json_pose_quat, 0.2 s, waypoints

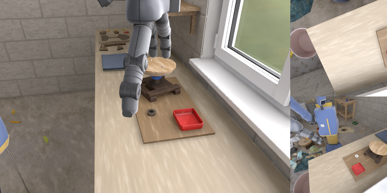R 763 7 1178, 0 0 -100, 0 100 0, 152, tips 0 -119 156, 15 118 160, -15 118 160. Base. Camera 846 -360 1362, -20 84 -51, 97 23 -1
{"arm": {"position": [0.763, 0.007, 1.178], "rotation": [0.001, 0.000, -1.000, -0.001], "gripper": 0.152, "thumb": [0.000, -0.119, 0.156], "index": [0.015, 0.118, 0.160], "middle": [-0.015, 0.118, 0.160]}, "base": [0.000, 0.000, 0.000]}

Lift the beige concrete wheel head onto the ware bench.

{"arm": {"position": [0.763, 0.006, 1.178], "thumb": [0.000, -0.118, 0.157], "index": [0.015, 0.119, 0.160], "middle": [-0.015, 0.119, 0.160]}, "base": [-0.013, 0.039, -0.022]}
